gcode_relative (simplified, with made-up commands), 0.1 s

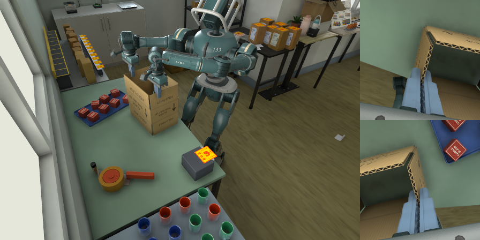R 445 -301 265, 0 -1 -100, -33 -95 1, 3. L 525 -53 263, 1 1 -100, -32 -95 -2, 2. Base. Camera 1208 519 880, -63 -40 -66, -55 83 1

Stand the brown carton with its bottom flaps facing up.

T1 G91 G1 X-2.5 Y-1.5 Z0.2 A0.2 B0.2 C-0.3 S0.0
T2 G91 G1 X-1.5 Y-1.6 Z-0.2 A0.1 B0.2 C-0.3 S0.0
M100 (base) 1.1 -0.9 0.4
